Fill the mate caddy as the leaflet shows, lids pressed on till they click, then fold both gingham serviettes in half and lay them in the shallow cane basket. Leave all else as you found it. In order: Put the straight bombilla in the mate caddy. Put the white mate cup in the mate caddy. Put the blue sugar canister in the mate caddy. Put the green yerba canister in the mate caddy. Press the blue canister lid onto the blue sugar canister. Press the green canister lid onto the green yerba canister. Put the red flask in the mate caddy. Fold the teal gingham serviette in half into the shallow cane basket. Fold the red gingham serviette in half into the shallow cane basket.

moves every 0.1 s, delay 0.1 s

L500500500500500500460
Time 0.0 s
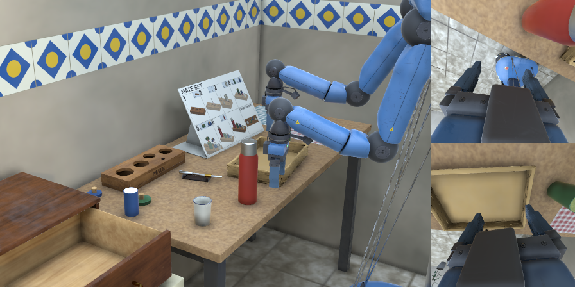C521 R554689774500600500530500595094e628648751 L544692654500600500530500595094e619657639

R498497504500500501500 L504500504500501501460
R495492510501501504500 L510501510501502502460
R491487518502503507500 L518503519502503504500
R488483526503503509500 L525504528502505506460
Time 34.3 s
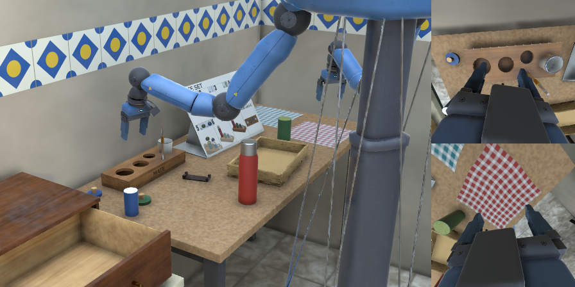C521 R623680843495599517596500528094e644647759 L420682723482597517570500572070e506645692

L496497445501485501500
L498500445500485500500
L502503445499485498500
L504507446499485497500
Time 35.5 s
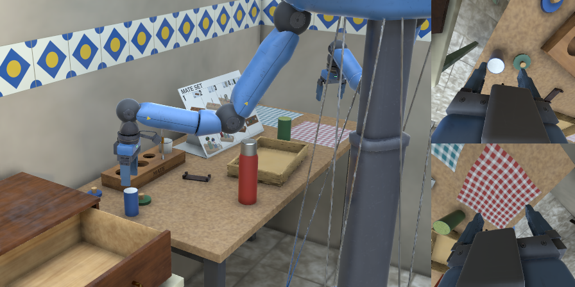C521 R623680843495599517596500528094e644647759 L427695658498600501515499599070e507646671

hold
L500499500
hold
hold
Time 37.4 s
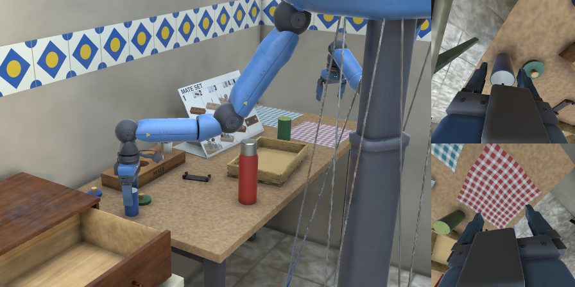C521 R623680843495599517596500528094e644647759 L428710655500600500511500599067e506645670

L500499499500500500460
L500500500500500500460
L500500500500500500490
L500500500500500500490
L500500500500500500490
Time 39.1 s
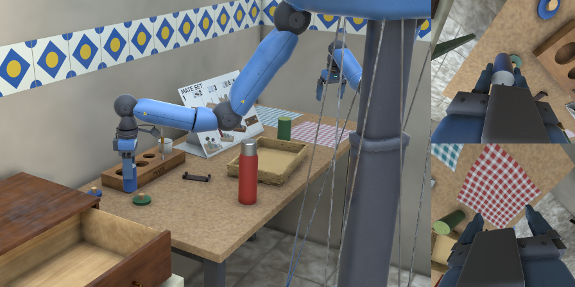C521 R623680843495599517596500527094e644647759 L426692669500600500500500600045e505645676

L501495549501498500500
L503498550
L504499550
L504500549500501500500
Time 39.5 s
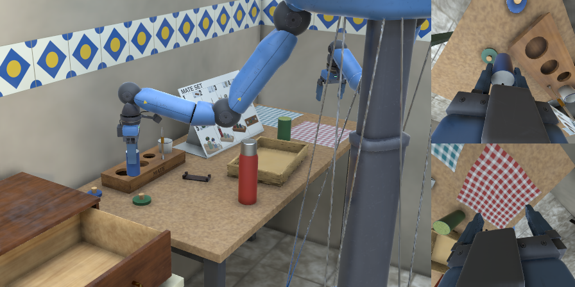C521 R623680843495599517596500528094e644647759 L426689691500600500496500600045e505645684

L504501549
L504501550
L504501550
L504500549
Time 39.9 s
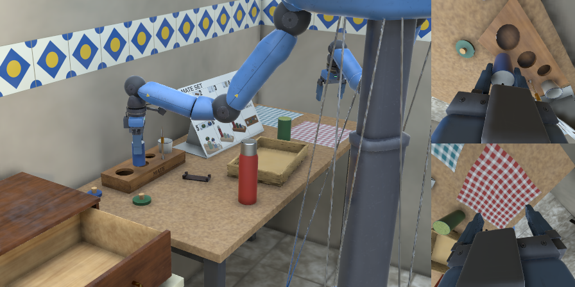C521 R623680843495599517596500528094e644647759 L429690716500600500496500600045e504643695

L505500549
L506500549
L507501547501499500500
L508503542501498500500
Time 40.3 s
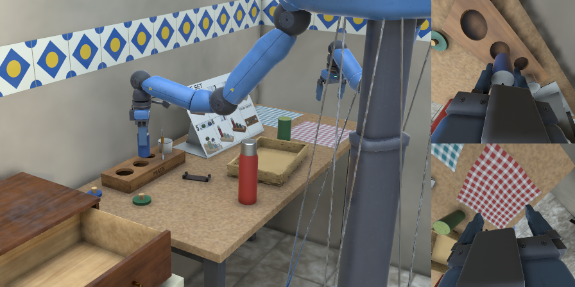C521 R623680843495599517596500528094e644647759 L431690738500600500496500600045e502639705

L506509528
L503514512
L501510502
hold
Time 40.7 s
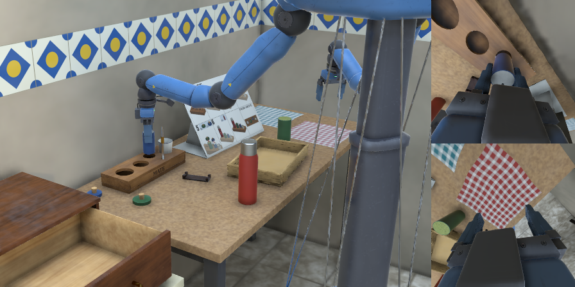C521 R623681843495599516596500528094e644647759 L433695749500600500495500600045e502638709

hold
hold
hold
hold
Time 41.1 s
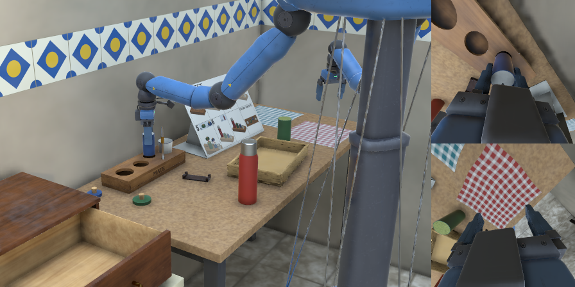C521 R623680843495599517596500528094e644647759 L433695749500600501495499600045e502638709

L500500500
L500501501499500500500
L500502501
L500503500
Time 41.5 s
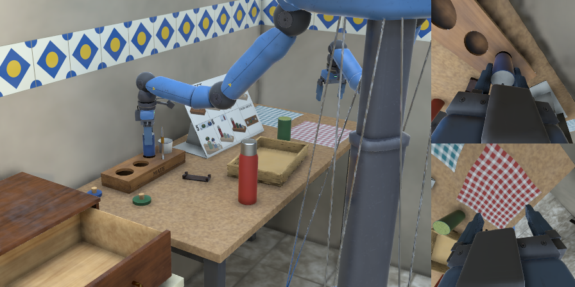C521 R623680843495599517596500528094e644647759 L433696749500600500495500600045e502638709

L500504499
L500505499
L500505500
L500504500
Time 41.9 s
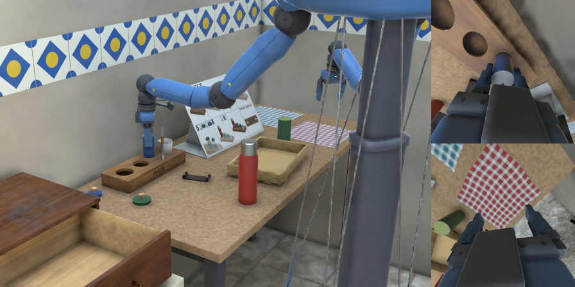C521 R623680843495599516596500528094e644647759 L433698749500600500495500600045e502637709

L500504500
L501505500
L501505500
L500505499
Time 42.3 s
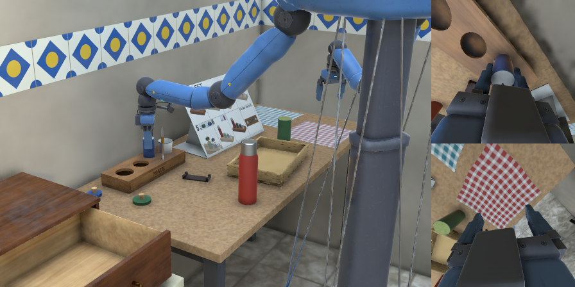C521 R623680843495599517596500528094e644647759 L433700749500600500495500600045e502637709

L500504499
L500504500
L500505500
L500504500
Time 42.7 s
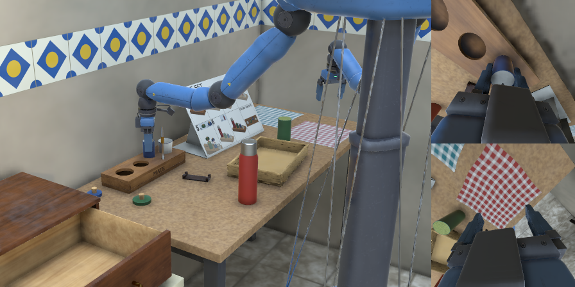C521 R623680843495599517596500528094e644647759 L433703749500600500495500600045e502637709

L500504500
L500504500
L500505500
L500505500
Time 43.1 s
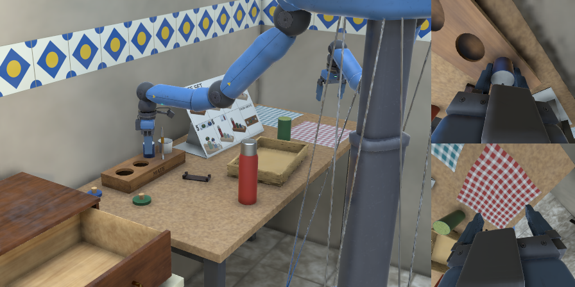C521 R623680843495599517596500528094e644647759 L433705749500600500495500600045e502637709

L501504500
L500500500
hold
hold
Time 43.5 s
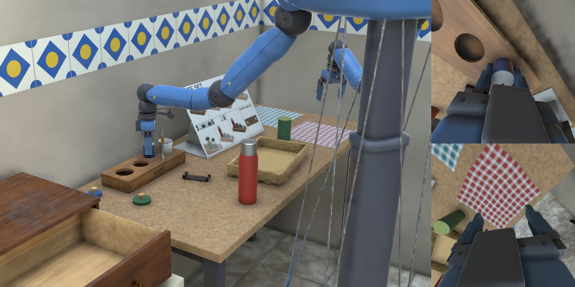C521 R623680843495599517596500528094e644647759 L433706749500600500495500600046e502637709

hold
hold
hold
L500500500500500500535
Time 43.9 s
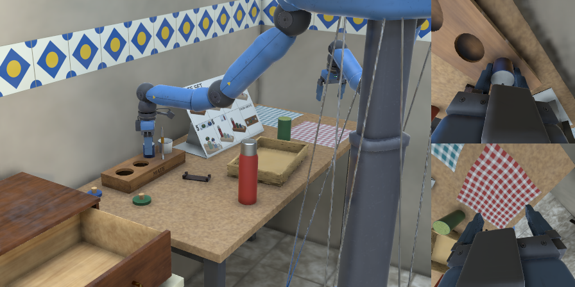C521 R623680843495599517596500528094e644647759 L433706749500600500495500600046e501637710

hold
hold
hold
hold
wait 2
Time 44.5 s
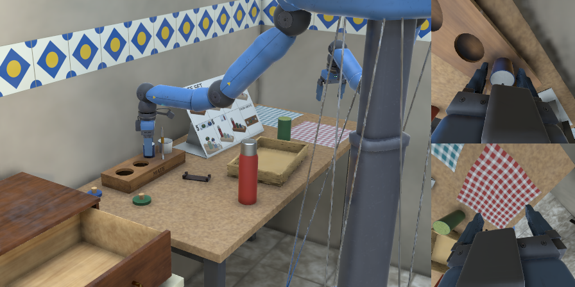C521 R623680843495599517596500528094e644647759 L433706749500600500495500600072e501637710

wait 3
L500499500
L500491500
L500480500
L502469504500503501500
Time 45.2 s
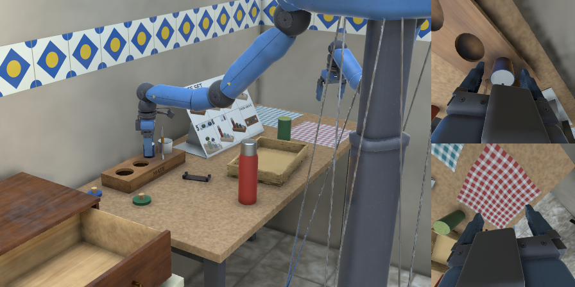C521 R623680843495599516596500528094e644647759 L433703749500600500495500600081e502637709

L505461510500506503500
L510460518500510506500
L516463523500514508500
L527471523501514509500
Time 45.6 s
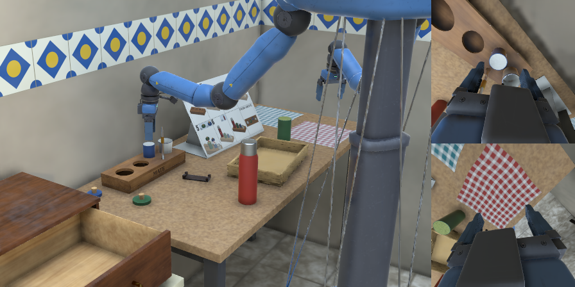C521 R623680843495599517596500528094e644647759 L435689753495600500504500600081e505639711

L539479520501513509500
L546487516501511507500
L549493514502510506500
L550497515502511505500
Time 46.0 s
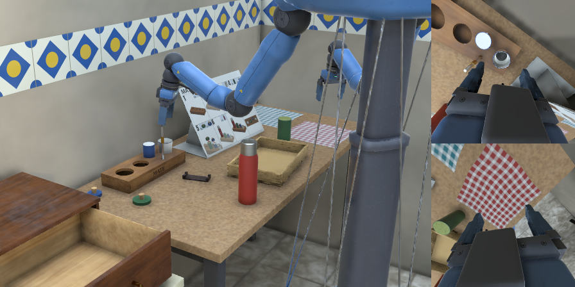C521 R623680843495599516596500527094e644647759 L453678763481598505525500597081e522649709

L549500517501513504500
L549502520501514503500
L549503521501515501500
L549504522500516500500
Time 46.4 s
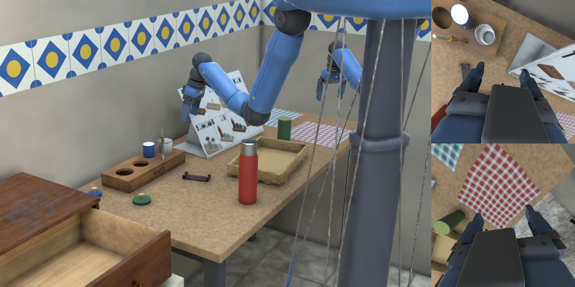C521 R623680843495599517596500528094e644647759 L473678770476597510542500591081e532653706

L548505523500517500500
L548505523500518500500
L548505523500518500500
L547506524500518499500
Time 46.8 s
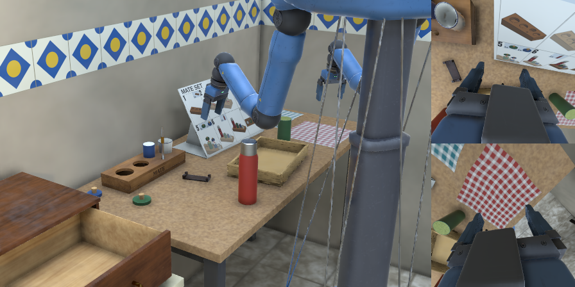C521 R623680843495599517596500528094e644647759 L495680780479596516564501577081e540655705

L548506524500518499500
L548505524501518500500
L548505524501518499500
L548505523500518499500
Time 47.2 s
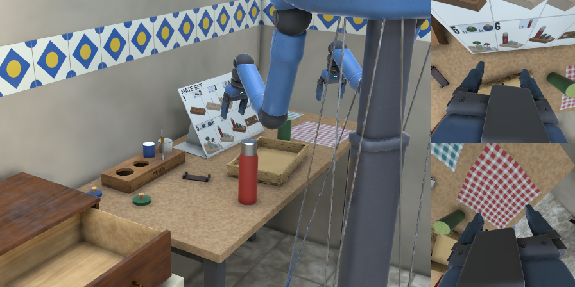C521 R623680843495599517596500528094e644647759 L517682790484596521583501556081e546655706

L547505523500518499500
L548506523500518499500
L548506524500518500500
L548505523500518500500
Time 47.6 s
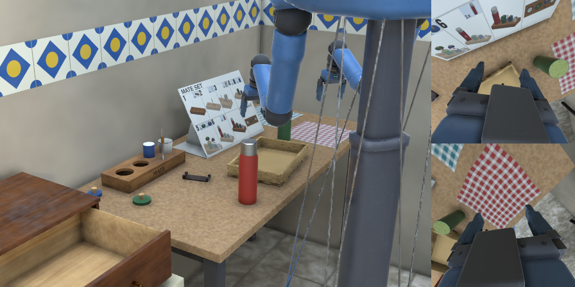C521 R623680843495599517596500528094e644647759 L538685801492597524595500531081e550653711

L548505523500517499500
L547505522500517499500
L544504521500517499500
L536503517500514499500
